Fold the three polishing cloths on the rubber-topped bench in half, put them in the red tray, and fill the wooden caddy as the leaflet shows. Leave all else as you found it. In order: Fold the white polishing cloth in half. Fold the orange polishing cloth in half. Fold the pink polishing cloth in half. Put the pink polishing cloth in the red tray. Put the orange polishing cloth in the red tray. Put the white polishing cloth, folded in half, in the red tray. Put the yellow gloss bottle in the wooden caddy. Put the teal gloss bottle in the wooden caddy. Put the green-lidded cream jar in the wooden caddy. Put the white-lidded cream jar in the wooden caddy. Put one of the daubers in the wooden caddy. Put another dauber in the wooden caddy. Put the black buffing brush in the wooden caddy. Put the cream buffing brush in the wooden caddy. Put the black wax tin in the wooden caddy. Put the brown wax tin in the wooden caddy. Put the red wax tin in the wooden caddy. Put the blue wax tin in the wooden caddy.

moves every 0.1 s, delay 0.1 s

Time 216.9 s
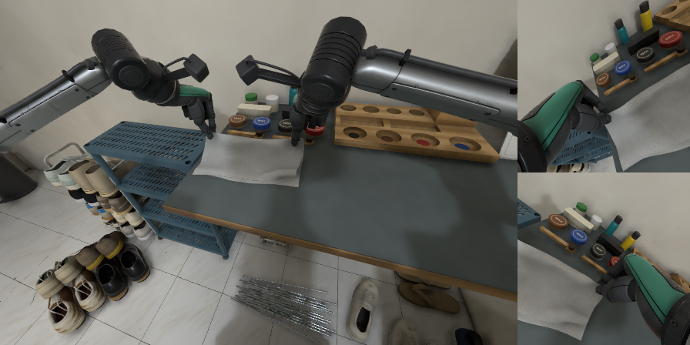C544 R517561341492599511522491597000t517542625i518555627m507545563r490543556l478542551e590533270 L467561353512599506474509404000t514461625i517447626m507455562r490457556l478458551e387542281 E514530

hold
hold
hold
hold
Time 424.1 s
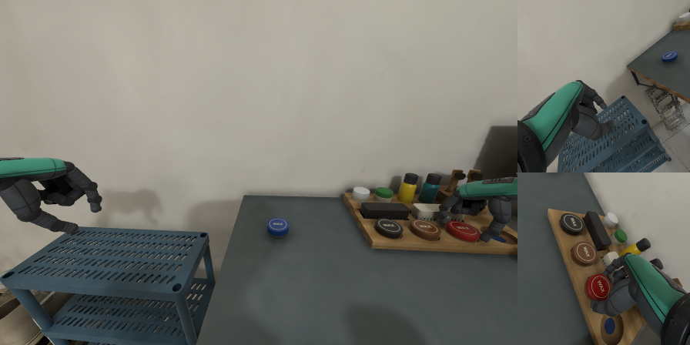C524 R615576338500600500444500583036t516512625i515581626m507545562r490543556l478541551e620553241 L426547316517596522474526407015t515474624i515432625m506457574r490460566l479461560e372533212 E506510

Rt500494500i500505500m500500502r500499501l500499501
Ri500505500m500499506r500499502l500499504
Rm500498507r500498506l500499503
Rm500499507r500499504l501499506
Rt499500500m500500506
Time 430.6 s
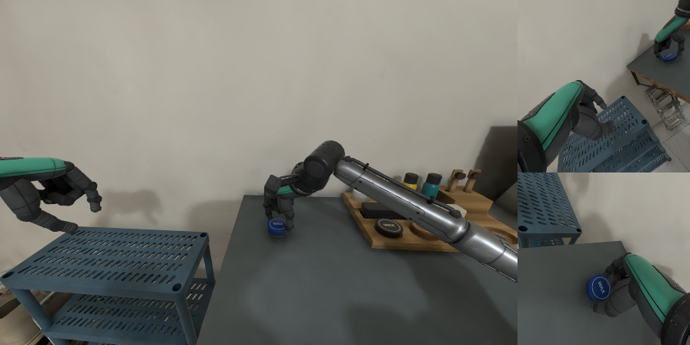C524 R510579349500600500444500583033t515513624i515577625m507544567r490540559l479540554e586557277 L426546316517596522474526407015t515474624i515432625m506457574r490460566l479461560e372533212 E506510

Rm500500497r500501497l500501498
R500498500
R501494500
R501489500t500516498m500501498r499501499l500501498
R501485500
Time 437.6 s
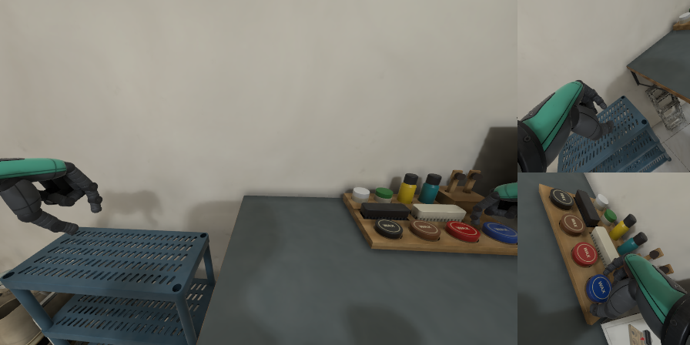C524 R634576337500600500444500583044t514506624i515586625m507544568r490542560l478541554e619550245 L426547316517596522474526407015t515474624i515432625m506457574r490460566l479461560e372533212 E506510

Rm500499505r500500504l500500503
R500497500r500500502l500500502
R500493500m500500502r500500502
R499486500
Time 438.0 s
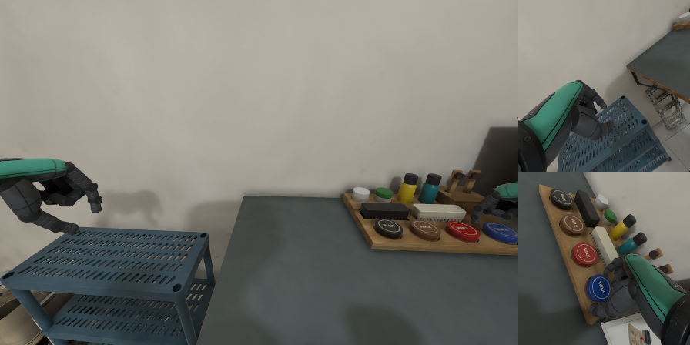C524 R634575337500600500444500583044t514506624i515587625m507543573r490541564l478540558e619550245 L426547316517596522474526407015t515474624i515432625m506457574r490460566l479461560e372533212 E506510

R498480500r500500501l501500501
R496476495501504500500r500499501
R494474487503510501500
R491473476505514502500r500499501l500499501
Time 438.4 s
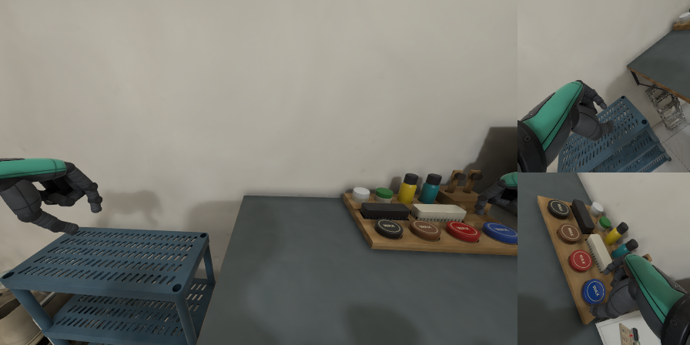C524 R633567334500600502449498586044t514506624i515587625m507544574r490541565l479540559e621548241 L426547316517596522474526407015t515474624i515432625m506457574r490460566l479461560e372533212 E506510

R488473467505515502500
R485475464505515502500
R485479466505516502500
R486482469505516503500
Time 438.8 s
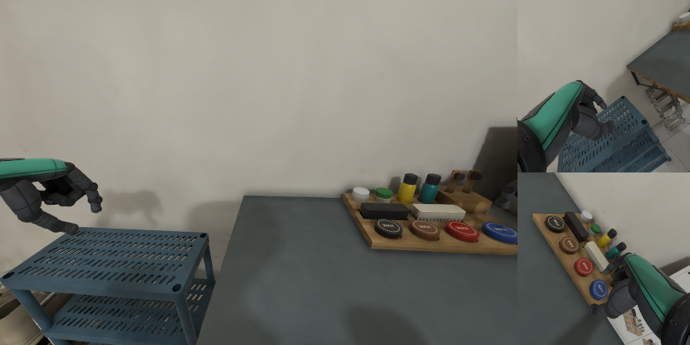C524 R627557322499600509468491594044t514506624i515587625m507544574r490540566l478539559e626544220 L426547316517596522474526407015t515474624i515432625m506457574r490460566l479461560e372533212 E506510

R487484470505515503500
R488485470505515503500e495477449
R488487469505515502500e491479451
R489490473505514502500
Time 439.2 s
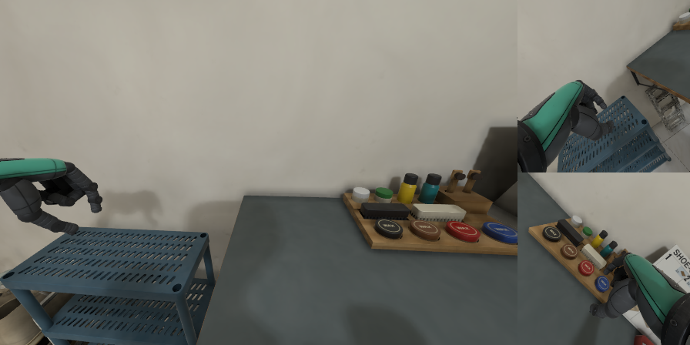C524 R622551310500599517490483598044t514506624i515587625m507544574r490540566l478539559e625534199 L426547316517596522474526407015t515474624i515432625m506457574r490460566l479461560e372533212 E506510

R491494479504511502500
R494497487502507502500
R498498494
hold
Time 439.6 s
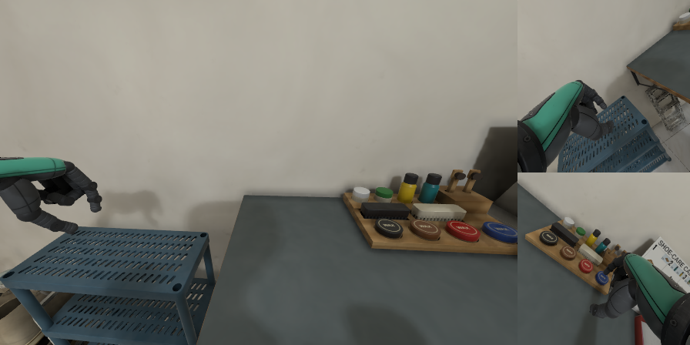C524 R620549304500598521501479598044t514506624i515587625m507544574r490540566l478539559e622530189 L426546316517596522474526407015t515474624i515432625m506457574r490460566l479461560e372533212 E506510

R500500500500500500500
hold
hold
E498500
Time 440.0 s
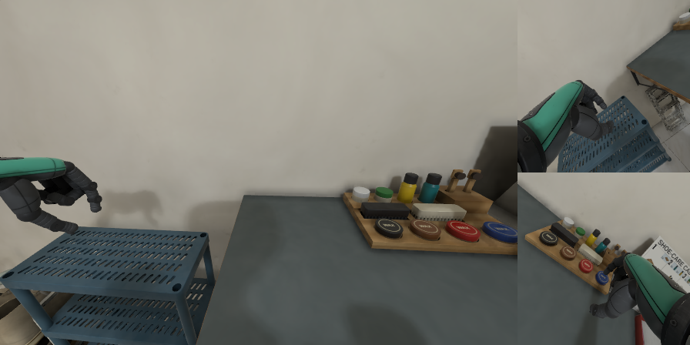C524 R620549304500598521501479598044t514506624i515587625m507544574r490540566l478539559e622530189 L426546316517596522474526407015t515474624i515432625m506457574r490460566l479461560e372533212 E506510

E482503
E454507
E418513
E386518
E365521
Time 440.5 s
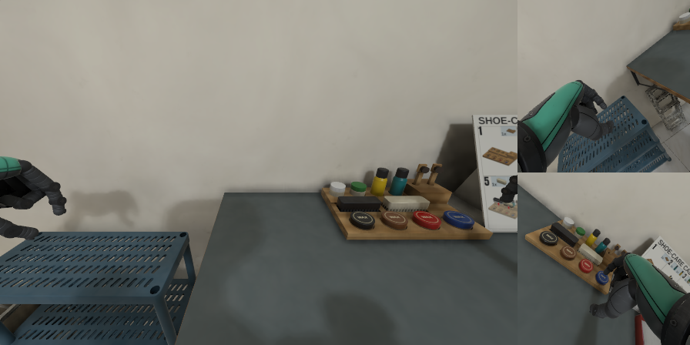C526 R603548325496598520483479596044t514506624i515587625m507544574r490540566l478539559e626529213 L411546301513596525491526404015t515474624i515432625m506457574r490460566l479461560e377532189 E495512

E361522
E374520
E402516
E440509
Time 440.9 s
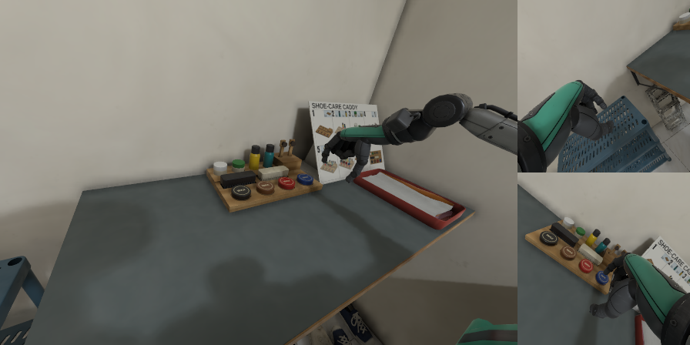C528 R539547364486598516437479574044t514506624i515587625m507544574r490540566l478539559e616528279 L385545246498596528541526413015t515474624i515432625m506457574r490460566l479461560e413532132 E464517

hold
hold
hold
hold
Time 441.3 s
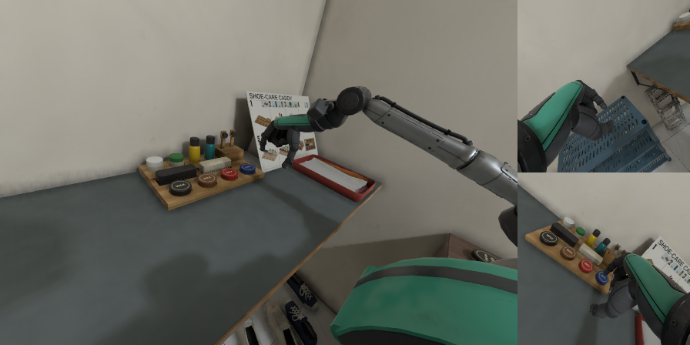C528 R518548369484598513426479564044t514506624i515587625m507544574r490540566l478539559e607529296 L384545229494596527554526420015t515474624i515432625m506457574r490460566l479461560e428532120 E455518

hold
hold
hold
hold
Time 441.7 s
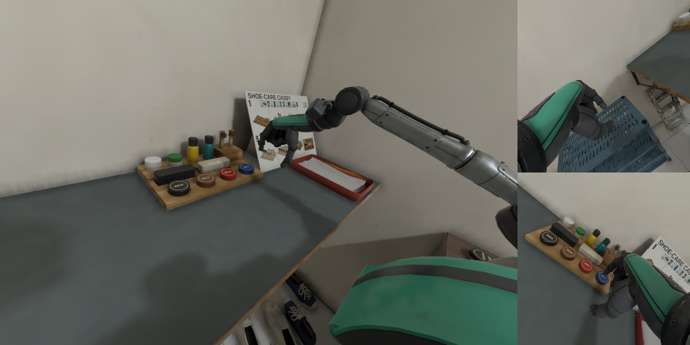C528 R517548369484598513426479564044t514506624i515587625m507544574r490540566l478539559e606529296 L384545228494596527554526420015t515474624i515432625m506457574r490460566l479461560e428532120 E455518

hold
hold
hold
hold
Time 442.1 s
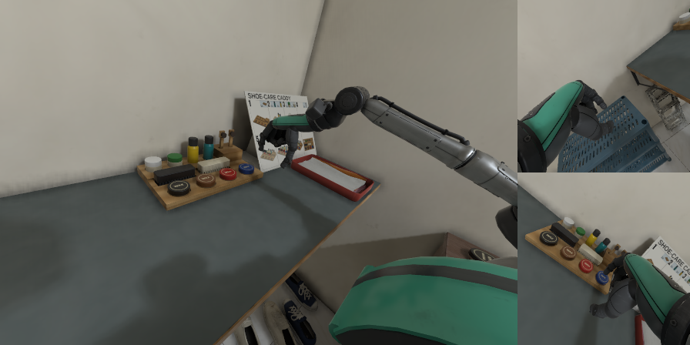C528 R517548369484598513426479564044t514506624i515587625m507544574r490540566l478539559e606529296 L384545228494596527554526420015t515474624i515432625m506457574r490460566l479461560e428532120 E455518

done
